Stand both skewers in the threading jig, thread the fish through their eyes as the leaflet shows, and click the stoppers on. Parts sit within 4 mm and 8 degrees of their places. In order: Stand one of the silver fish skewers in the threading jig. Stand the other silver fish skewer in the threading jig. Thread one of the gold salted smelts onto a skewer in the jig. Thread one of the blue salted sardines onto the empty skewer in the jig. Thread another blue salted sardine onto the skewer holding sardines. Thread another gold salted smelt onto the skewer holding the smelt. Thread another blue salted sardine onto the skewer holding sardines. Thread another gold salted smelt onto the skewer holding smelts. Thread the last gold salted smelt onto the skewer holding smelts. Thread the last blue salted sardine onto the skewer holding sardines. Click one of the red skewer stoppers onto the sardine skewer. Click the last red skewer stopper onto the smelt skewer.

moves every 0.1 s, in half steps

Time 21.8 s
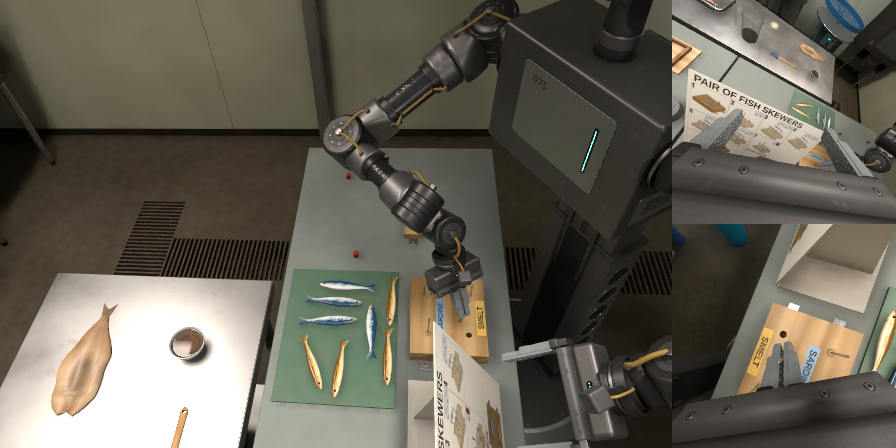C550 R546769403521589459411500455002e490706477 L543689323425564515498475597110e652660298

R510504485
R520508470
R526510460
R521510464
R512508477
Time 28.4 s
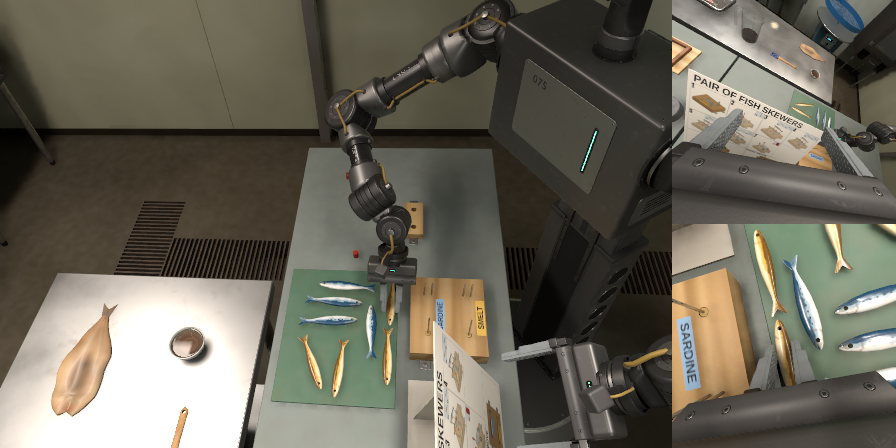C550 R507788419493588453401500514020e490715511 L543689323425564515498475597110e652660298

R500500500500500500495
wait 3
R500482500500500500495
R503460499
R508432498
R523418498
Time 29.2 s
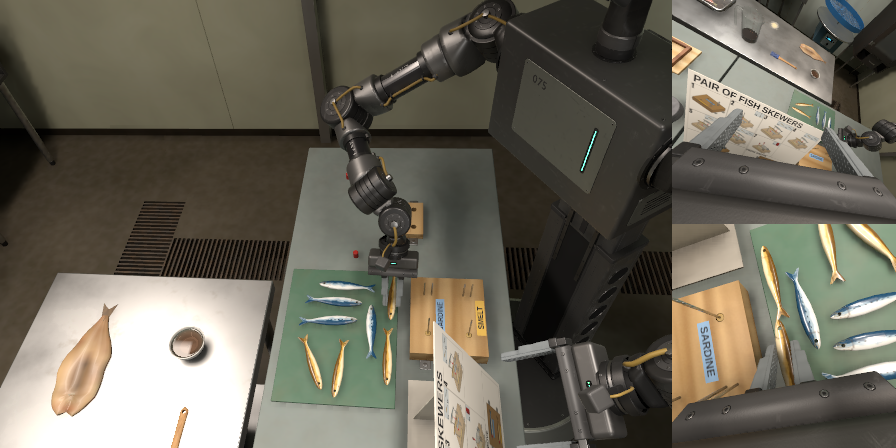C550 R508779419493588452401499514019e488712511 L543689323425564515498475597110e652660298

R543412492e471450448
R563420488e475452424
R580440483503498499500
R596462481503496499500e497464384
R604476479e502450363
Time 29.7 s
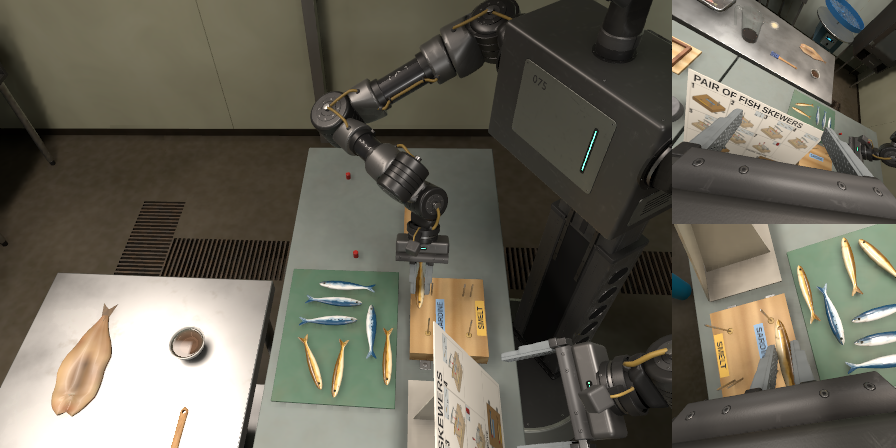C550 R526764415494588452401500513019e484702492 L543689323425564514498475597110e652661298

R607486478500496500500e514428345
R603492481e532416333
R597492482501498498500e550420337
R577494488503498499500e554436368
R555496492e547450404
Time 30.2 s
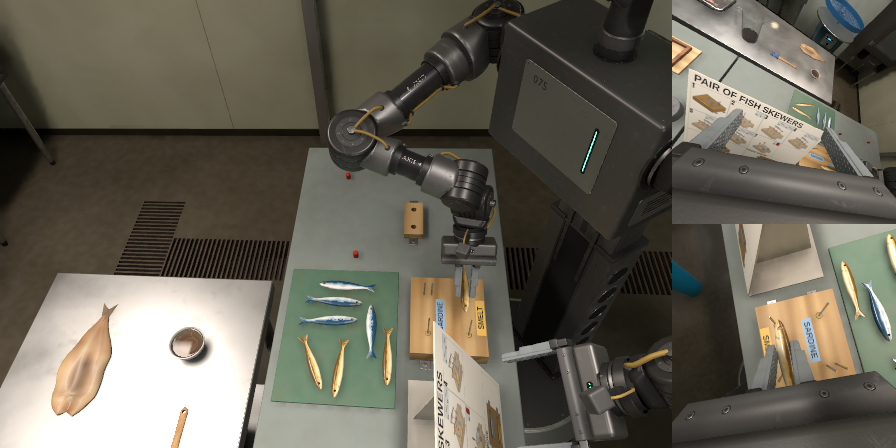C550 R548762411494588453401500511019e492685455 L543689322425564515498475597110e652660298

R527498498e528472449
Re510488480
R501500503
hold
hold
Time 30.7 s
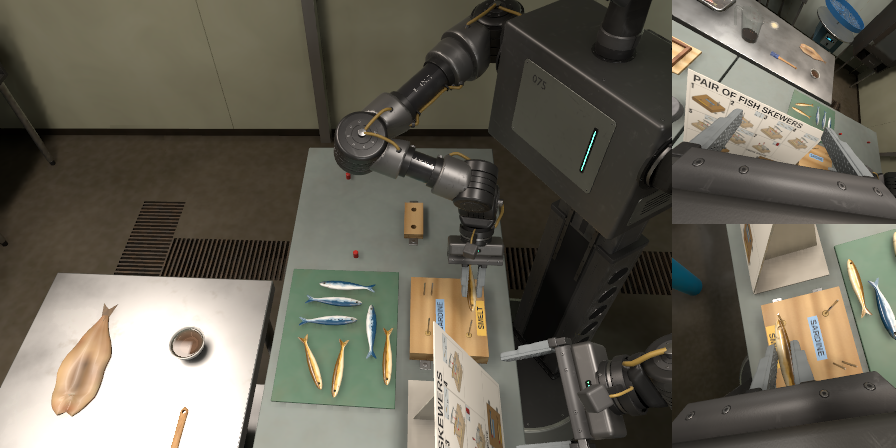C550 R551762411495588453401500511019e495681448 L543689323425564515498475597110e652660298

hold
hold
hold
hold
hold
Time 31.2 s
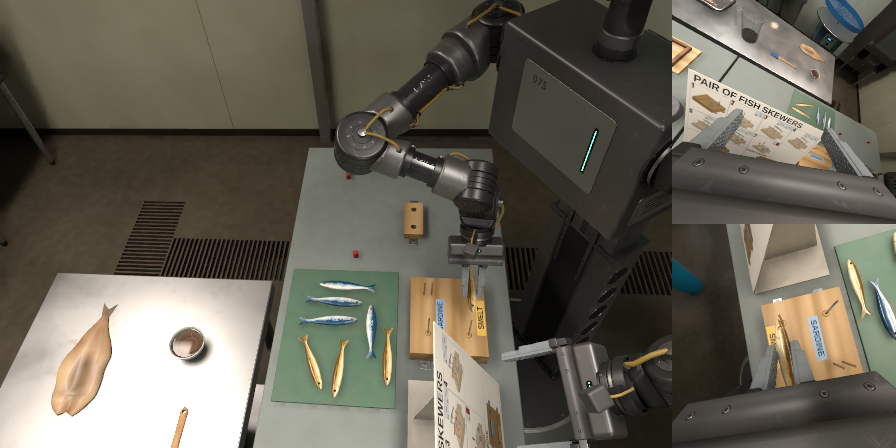C550 R551762411495588453401500511019e495681448 L543689323425564515498475597110e652660298

R499502487
R496504476
R495506468
R495504471498498499500
R497506482
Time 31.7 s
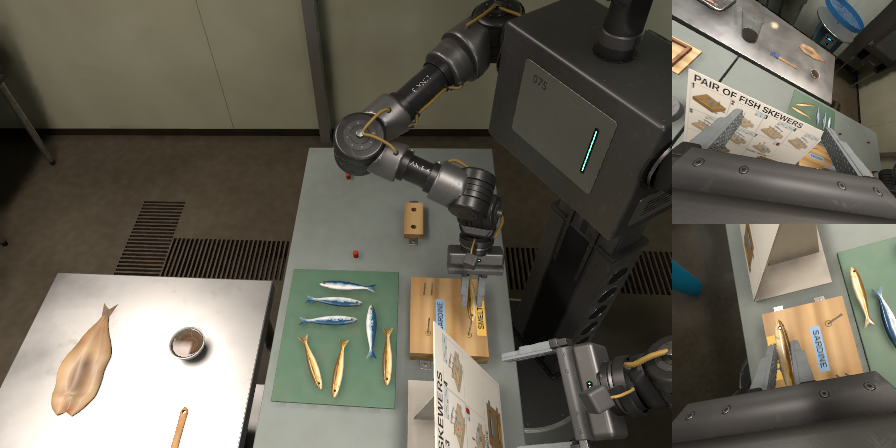C550 R550763405495588453401500510019e495682450 L543689322425564515498475597110e653660298

R499508494
R500512500
R501516503
R502526501
R500534500
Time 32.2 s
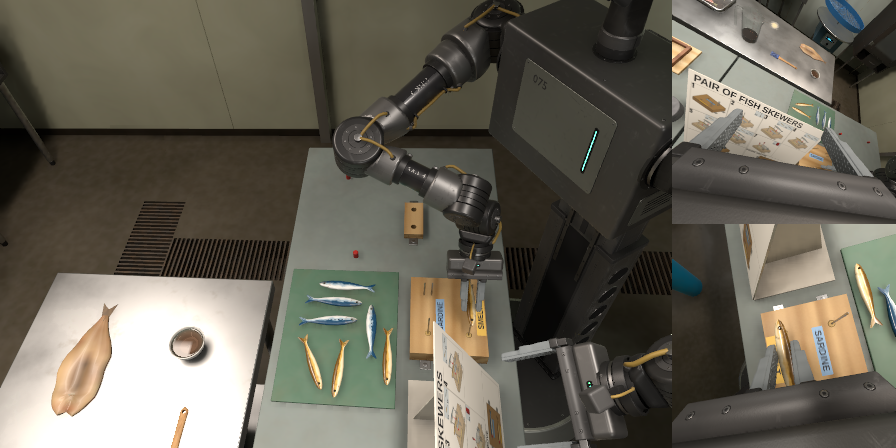C550 R550767405495588453400500510019e494687452 L543689323425564515498475597110e652660298

R500544500
R499548502
R499550502
R499546502e501536524
R502534501e502524516
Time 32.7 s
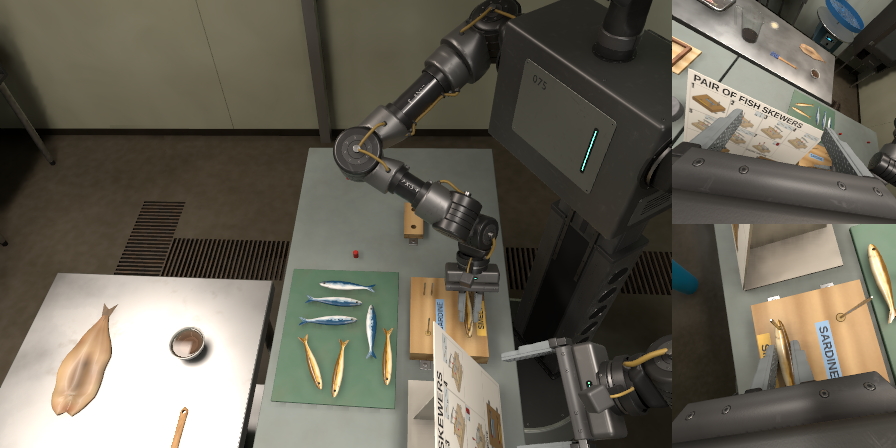C550 R550779405495588453401500510019e494698459 L543689323425564515498475597110e652660298

R500520500
R500508500
hold
R502500501
hold
hold
R500500500500500500514
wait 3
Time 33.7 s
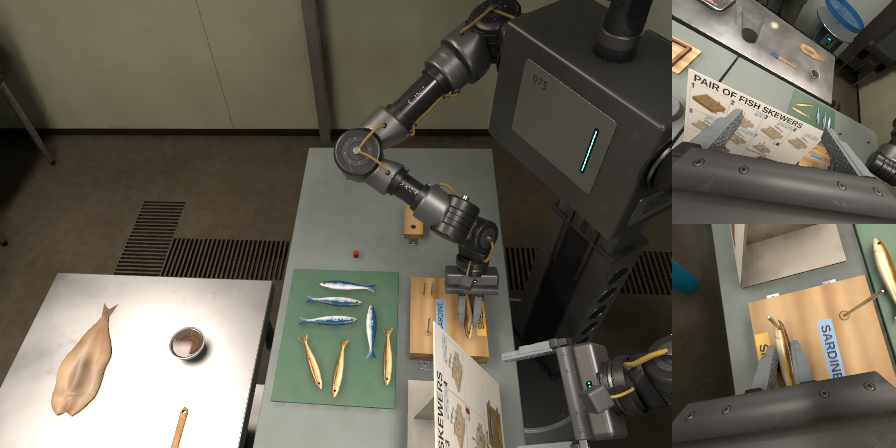C550 R550781405495588452401500510019e495700460 L543689323425564515498475597110e652660298

hold
hold
hold
hold
R499490502500502500500
R496470502
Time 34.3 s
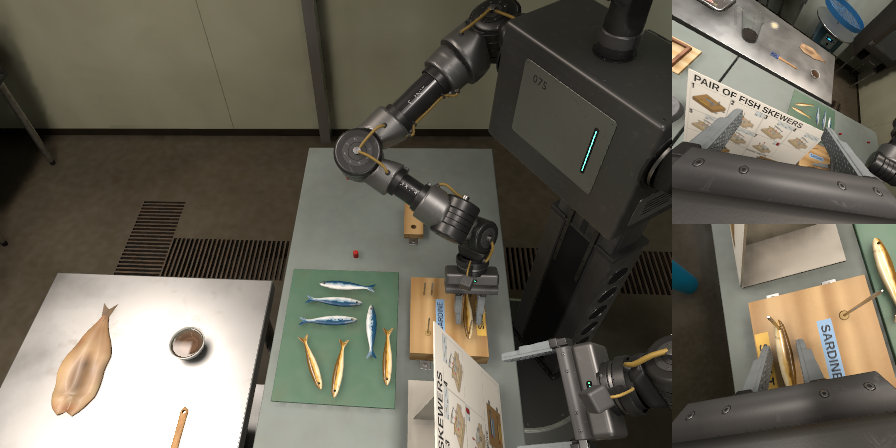C550 R550780405495588452401500510033e495699460 L543689323425564515498475597110e652660298

R477460509500514500500
R444466521500534500500
R415482533500552500500
R395496542500562500500
R386504548500568500500e485474512
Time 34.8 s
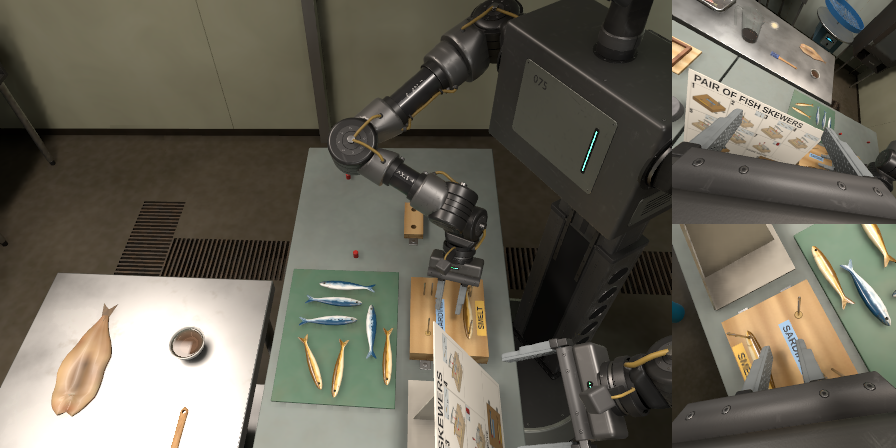C550 R536774410482588456408501539033e491692460 L543689322425564515498475597110e653660298

R382506550502570501500e487456499
R388506549501570503500e490442482
R386506548501570503500e490444489
R388506549502570501500e485462509
R388506552502568501500e481474521
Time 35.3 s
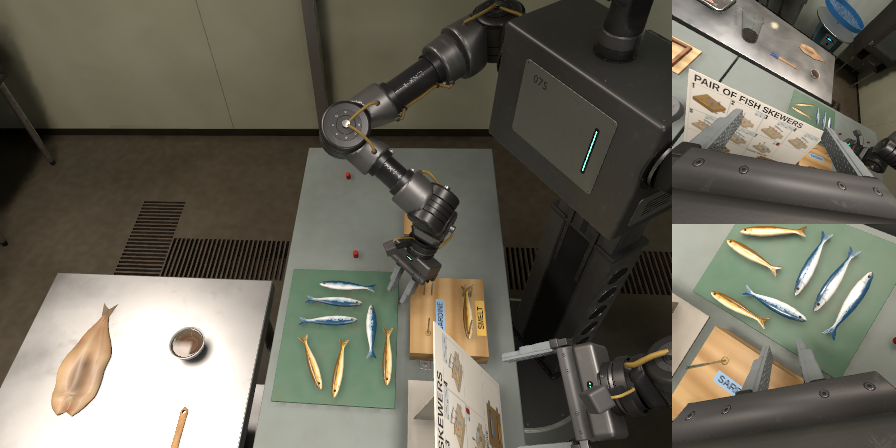C550 R508775422460588473445500583033e487682461 L543689322425564515498475597110e652660298

R390506556502568501500e485468516
R390506556501570503500e485470516
R396504550499566502500e487480525
R406504546500562500500
R423504538500552500500
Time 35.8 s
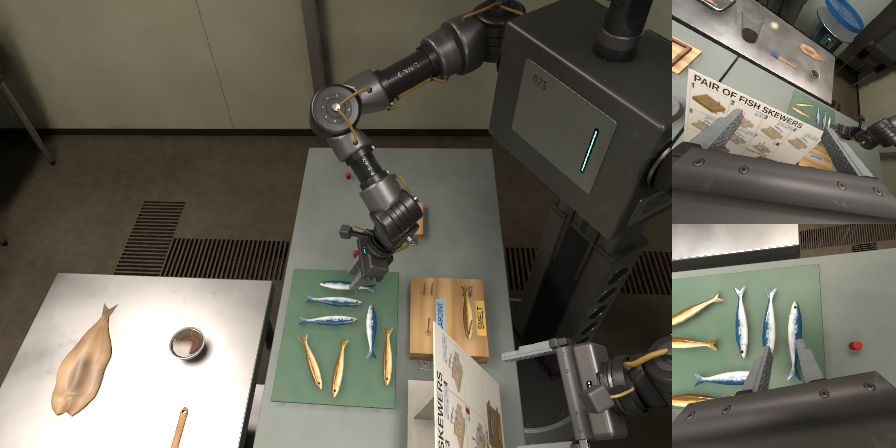C550 R483777435451587499498500600033e483676468 L543689322425564515498475597110e652660298

R444502528502538501500
R466502519502522501500
R486500507
hold
hold
